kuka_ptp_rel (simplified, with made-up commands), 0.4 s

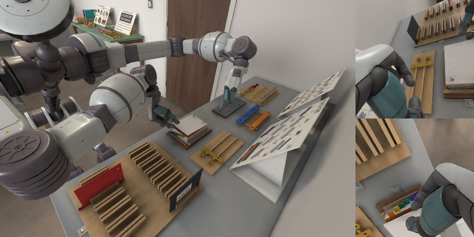R joints 125 4 -86 115 -112 85 89, 571 277 80, 76 42 -50, -50 -11 -86, 5, tips 22 40 153, 24 76 155, 9 54 92. L joints 130 75 -81 87 120 -80 -54, 713 488 161, 0 0 -100, -38 93 0, 12, tips 24 -35 133, 26 -81 135, 8 -54 93. Torso joints 273. Base. Camera 948 -196 584, -47 63 -62, 77 64 6

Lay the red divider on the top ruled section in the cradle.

R: PTP_REL {A1 -1.28, A2 4.33, A3 7.89, A4 -0.07, A5 12.94, A6 0.22, A7 0.02}
R: GRIP(4.2)
R: SET_thumb({thumb_x -1.0, thumb_y 0.9, thumb_z 0.0})
R: SET_middle({middle_x 0.0, middle_y 0.6, middle_z 1.5})
L: PTP_REL {A1 0.05, A2 -0.02, A3 0.02, A4 0.01, A5 -0.01, A6 -0.04, A7 0.05}
L: GRIP(11.9)
